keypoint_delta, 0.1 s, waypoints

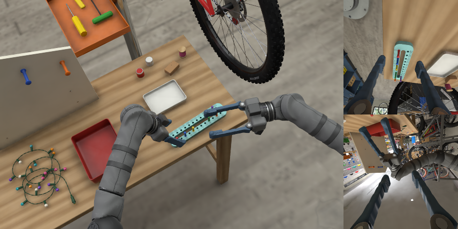R 13 1020 516, -98 0 -18, 18 0 -98, 60. L -121 1169 561, 37 90 24, -52 -1 85, 82. Camera 1245, -10 87 48, 99 11 0

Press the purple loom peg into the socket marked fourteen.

R501501500499499501499499501 L487445455518502492474510472
